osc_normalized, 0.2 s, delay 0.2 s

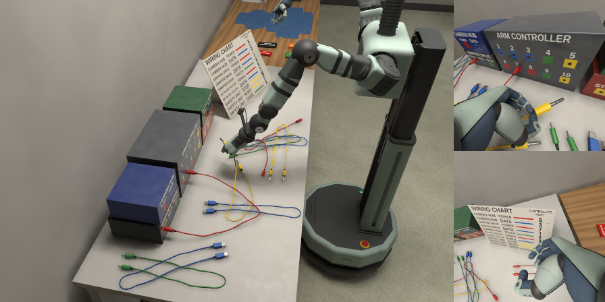R 480 -310 1158, -11 84 -53, 65 -35 -68, 14, tips 14 20 90, 14 58 91, 5 37 62, -8 34 56. L 588 331 887, 27 -54 -80, -61 -74 29, 0, tips 14 -30 91, 16 -44 92, 6 -38 52, -8 -36 47. Base. Camera 339 1475 1867, 17 -74 -65, -98 -21 -1

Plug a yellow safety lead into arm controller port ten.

[0.000, 0.000, 0.000, 0.000, 0.000, 0.000, 0.64, 0.000, 0.000, 0.000, 0.000, 0.000, 0.000, 0.000, 0.000, 0.000, 0.000, 0.000, 0.000, 0.024, -0.061, -0.025, -0.073, 0.037, 0.213, 0.99, 0.000, 0.000, 0.000, 0.000, 0.000, 0.000, 0.000, 0.000, 0.000, 0.000, 0.000, 0.000, 0.000, 0.000, 0.000]
